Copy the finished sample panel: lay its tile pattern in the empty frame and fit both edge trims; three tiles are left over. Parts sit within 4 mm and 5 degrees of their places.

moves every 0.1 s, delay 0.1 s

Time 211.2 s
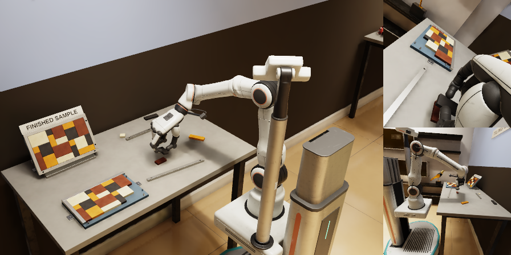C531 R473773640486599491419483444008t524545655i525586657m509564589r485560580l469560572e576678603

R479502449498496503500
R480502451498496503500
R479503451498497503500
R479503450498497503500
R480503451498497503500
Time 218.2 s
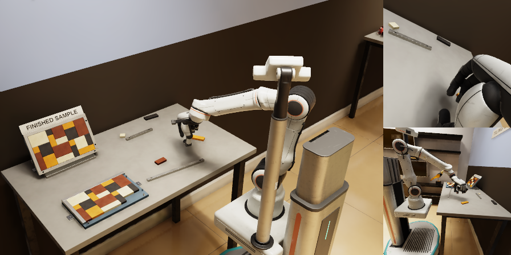C531 R499774670496600508474491596017t524539655i524594657m509562606r486557594l470555584e600678586

R516508526500520499500
R516508527500519499500
R516509527499519499500
R516509526499519499500
R515509524500518499500
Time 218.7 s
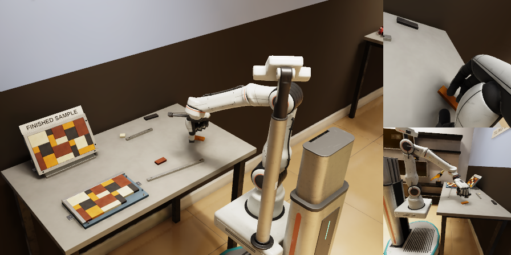C531 R508779684499600506510494599017t524539655i524594657m509562606r486557594l470555584e589677591

R513508520500514499500
R510506516500511499500
R506503509500507499500
hold
hold
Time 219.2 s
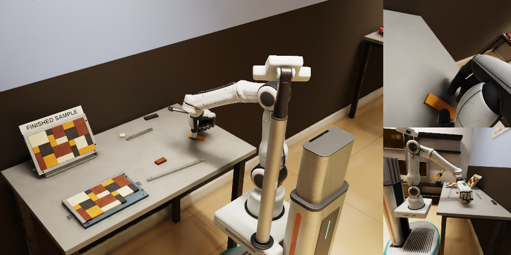C531 R514782693501600505534495594017t524539655i524594657m509562606r486557594l470555584e581677598

hold
R499505501
R497509501
R497510501
R499509500t500503500i500497500
